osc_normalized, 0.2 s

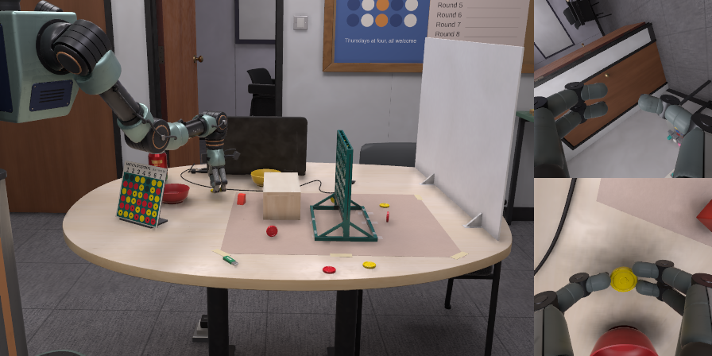R 606 -196 20, 0 -2 -100, -60 -80 2, 24, tips 0 -22 129, 12 17 130, -12 21 131. L 603 462 487, 76 50 -42, -57 19 -80, 32, tips 0 25 130, 12 -24 131, -12 -24 131. Base. Camera -770 -1266 570, 81 51 -28, 54 -84 0

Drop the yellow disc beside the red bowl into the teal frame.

[0.078, -0.111, 0.189, -0.131, -0.040, -0.018, 0.87, 0.000, 0.009, 0.000, 0.000, -0.010, -0.007, 0.000, -0.016, -0.006, 0.000, 0.000, 0.000, 0.000, 0.000, 0.000, 0.50, 0.000, 0.000, 0.000, 0.000, 0.000, 0.000, 0.000, 0.000, 0.000, 0.000, 0.000, 0.000]
